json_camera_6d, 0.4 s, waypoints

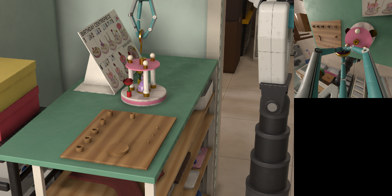R -25 -245 1925, -5 100 -3, 73 6 68, 4, tips 0 -7 198, 6 1 197, -10 7 199. Camera 813, -2 -92 -40
{"arm": {"position": [-0.025, -0.245, 1.925], "rotation": [-0.685, -0.011, 0.729, 0.727, 0.060, 0.684], "gripper": 0.004, "thumb": [0.000, -0.007, 0.198], "index": [0.006, 0.001, 0.197], "middle": [-0.010, 0.007, 0.199]}}

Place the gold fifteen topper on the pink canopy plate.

{"arm": {"position": [-0.019, -0.243, 1.954], "rotation": [-0.685, -0.003, 0.729, 0.728, 0.052, 0.684], "gripper": 0.000, "thumb": [0.000, -0.001, 0.196], "index": [-0.003, 0.001, 0.194], "middle": [0.003, -0.004, 0.193]}}
